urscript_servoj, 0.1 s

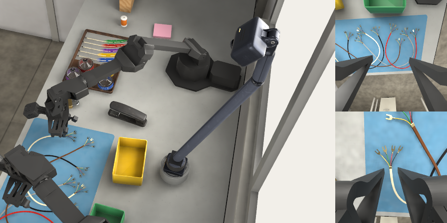R joints 51 56 37 3 87 36, 414 -10 826, -4 2 -100, -27 96 3, 24. L joints 29 -7 97 1 91 27, 337 317 1026, -3 1 -100, 3 100 1, 66. Camera -93 767 2220, 11 -58 -81, -96 -29 8
servoj([0.8985, 0.9828, 0.6396, 0.0462, 1.5265, 0.6249]) # right
rq_move(161) # right
servoj([0.4988, -0.1199, 1.7010, 0.0100, 1.5919, 0.4681]) # left
rq_move(0) # left

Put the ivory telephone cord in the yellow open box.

servoj([0.8985, 0.9829, 0.6583, 0.0462, 1.5020, 0.6201]) # right
